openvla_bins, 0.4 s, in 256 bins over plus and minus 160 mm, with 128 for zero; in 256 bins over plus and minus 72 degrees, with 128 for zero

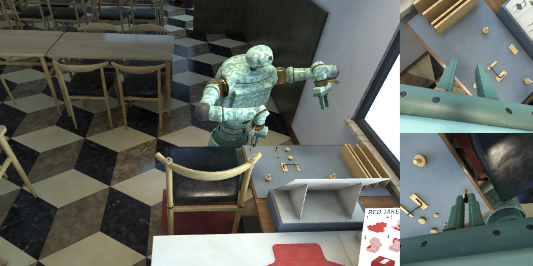R 301 60 1565, -3 77 64, -95 -22 22, 9. L 708 -152 1584, 28 92 27, -76 38 -52, 32. Base. Camera 1976, 5 -76 -65

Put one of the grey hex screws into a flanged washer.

79 128 104 127 135 134 0 128 128 128 128 128 128 75 128 128 128
